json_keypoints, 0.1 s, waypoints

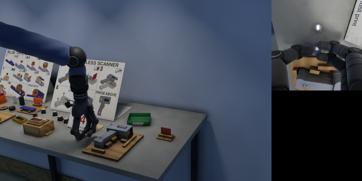R 589 -551 851, -1 0 -100, 78 -63 0, 6, tips 0 -18 158, 15 10 160, -15 9 160. Camera -708 -585 1520, 93 -14 -34, -17 -98 -5
{"arm": {"points": [589.7, -550.9, 971.3, 578.9, -543.3, 851.3, 598.9, -559.5, 851.2], "thumb": [0.0, -18.4, 158.1], "index": [15.2, 10.1, 159.9], "middle": [-15.2, 9.4, 160.3]}}

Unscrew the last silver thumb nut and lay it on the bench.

{"arm": {"points": [588.6, -549.8, 954.2, 581.5, -543.6, 834.2, 596.6, -556.7, 834.3], "thumb": [0.0, -13.7, 155.5], "index": [15.2, 5.3, 157.9], "middle": [-15.2, 6.1, 158.8]}}
